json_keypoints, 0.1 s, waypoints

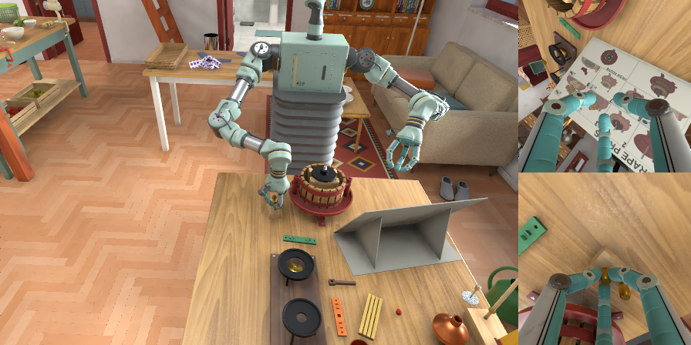R 507 -127 63, 0 0 -100, -94 -33 0, 12, tips 0 -13 146, 12 7 146, -13 7 146. L 490 301 259, 56 -33 -76, -66 38 -65, 30, tips 0 23 146, 20 -12 147, -20 -12 146. Base. Camera 1449 -179 940, -79 -2 -61, -4 100 3
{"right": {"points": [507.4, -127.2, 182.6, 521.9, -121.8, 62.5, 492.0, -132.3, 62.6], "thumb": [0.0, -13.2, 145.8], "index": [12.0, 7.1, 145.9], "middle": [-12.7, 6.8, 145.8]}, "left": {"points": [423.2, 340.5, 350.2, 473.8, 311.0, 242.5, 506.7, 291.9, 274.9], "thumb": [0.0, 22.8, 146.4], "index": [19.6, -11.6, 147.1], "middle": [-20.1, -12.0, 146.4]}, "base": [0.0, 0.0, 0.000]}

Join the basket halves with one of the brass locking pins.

{"right": {"points": [506.5, -125.7, 193.2, 516.5, -123.2, 73.3, 497.6, -129.7, 73.2], "thumb": [0.0, 0.7, 138.6], "index": [-5.9, -3.4, 134.7], "middle": [5.4, -3.5, 134.7]}, "left": {"points": [423.6, 340.4, 350.5, 473.6, 311.2, 242.5, 506.9, 292.3, 274.6], "thumb": [0.0, 22.6, 146.2], "index": [19.5, -11.6, 147.1], "middle": [-20.2, -12.0, 146.5]}, "base": [0.1, 0.0, 0.000]}
